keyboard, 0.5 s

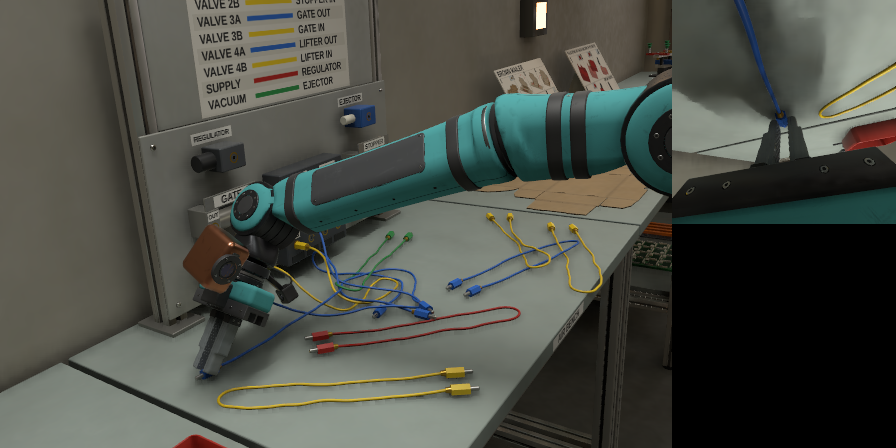R -212 450 789, -41 79 -46, 76 1 -66, 12. Camera 472, -2 31 95, 100 7 0

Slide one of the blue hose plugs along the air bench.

> z15
